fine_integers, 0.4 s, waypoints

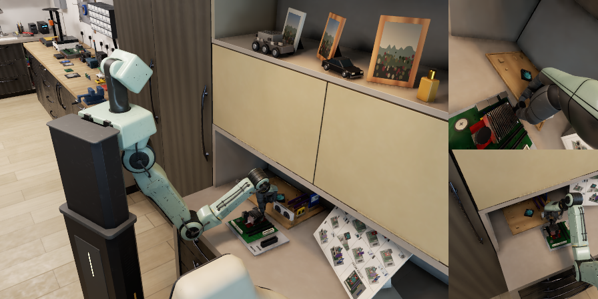R 573 -262 90, 0 0 -100, 100 7 0, 6, tips 16 38 149, 24 73 151, 8 54 85, -14 50 75. Base. Camera -702 -895 1148, 73 49 -47, 56 -83 1
57269,-26215,8962,21419,22979,6,642,1646,3751,14950,2361,7252,15083,832,5354,8460,-1419,5043,7506,0,0,0

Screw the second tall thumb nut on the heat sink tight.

57201,-26162,8993,21432,22974,-22,1191,2084,3349,14925,2020,7783,15097,830,5347,8419,-1418,5046,7468,-3,1,-2
